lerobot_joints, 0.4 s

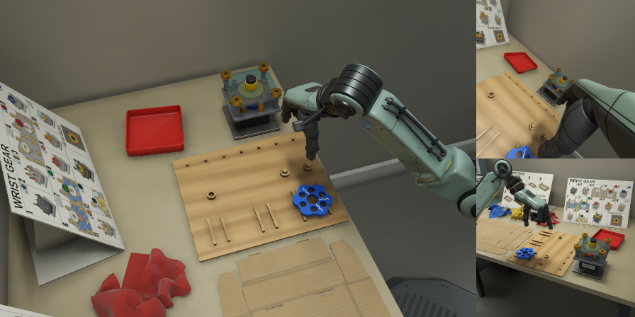R joints -18 5 127 -30 -105 38, 532 52 1005, 1 0 -100, 82 -57 1, 65, tips 20 0 149, 20 117 151, 8 52 90, -13 49 79. Torso joints 720. Base. Camera 263 716 1786, 34 -53 -77, -85 -52 -2
{"j1.pos": -17.6, "j2.pos": 5.3, "j3.pos": 126.8, "j4.pos": -29.9, "j5.pos": -104.6, "j6.pos": 37.6, "grip.pos": 57, "thumb_x.pos": 19.7, "thumb_y.pos": 0.3, "thumb_z.pos": 149.2, "index_x.pos": 20.0, "index_y.pos": 117.0, "index_z.pos": 150.9, "middle_x.pos": 7.8, "middle_y.pos": 52.3, "middle_z.pos": 89.7, "ring_x.pos": -13.3, "ring_y.pos": 48.7, "ring_z.pos": 79.5, "t1.pos": 720.4, "forward.pos": 0.0, "left.pos": 0.0, "turn_left.pos": 0.0}

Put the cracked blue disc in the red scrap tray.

{"j1.pos": -19.6, "j2.pos": -6.8, "j3.pos": 133.3, "j4.pos": -22.7, "j5.pos": -95.6, "j6.pos": 30.8, "grip.pos": 52, "thumb_x.pos": 19.7, "thumb_y.pos": 1.7, "thumb_z.pos": 149.0, "index_x.pos": 19.8, "index_y.pos": 112.8, "index_z.pos": 151.4, "middle_x.pos": 7.8, "middle_y.pos": 52.3, "middle_z.pos": 89.8, "ring_x.pos": -13.3, "ring_y.pos": 48.2, "ring_z.pos": 79.5, "t1.pos": 720.3, "forward.pos": -0.1, "left.pos": 0.0, "turn_left.pos": 0.0}
